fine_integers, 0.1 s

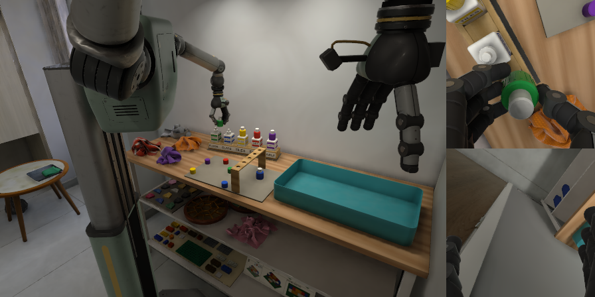R 515 -383 512, 0 0 -100, 0 100 0, 126, tips 0 -75 145, 23 74 147, 0 74 147, -23 74 147. L 246 719 183, 0 -14 -99, -86 -50 7, 31, tips 0 24 145, 23 -19 146, 0 -25 147, -23 -18 146. Base. Camera 289 -753 670, -2 91 -41, 100 0 -5
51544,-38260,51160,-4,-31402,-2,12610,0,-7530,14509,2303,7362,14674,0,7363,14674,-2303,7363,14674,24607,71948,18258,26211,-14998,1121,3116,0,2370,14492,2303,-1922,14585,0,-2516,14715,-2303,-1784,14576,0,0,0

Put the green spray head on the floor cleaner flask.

51547,-38279,51151,-4,-31409,-12,12610,0,-7528,14510,2303,7360,14675,0,7360,14675,-2303,7360,14675,22596,74793,18220,26964,-13326,1138,1601,0,1720,14342,2303,-1816,14584,0,-1521,14516,-2303,-1732,14591,-3,-2,-3
